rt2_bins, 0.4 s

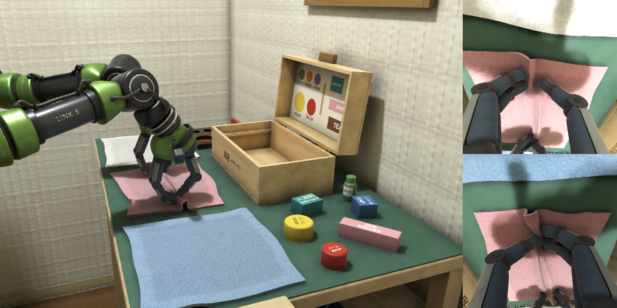R 459 -80 17, 0 0 -100, -100 -1 0, 0, tips 0 -5 140, 12 9 144, -12 11 144. L 459 86 19, 0 0 -100, 100 0 0, 18, tips 0 6 146, 12 -29 147, -12 -29 147. Base. Camera 299 -868 397, 32 89 -34, 94 -34 0

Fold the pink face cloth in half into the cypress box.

0 128 128 128 128 128 128 255 128 129 128 128 127 128 128 127 128 128 128 128 128 128 128 255 128 107 112 128 150 119 128 149 120 128 128 128
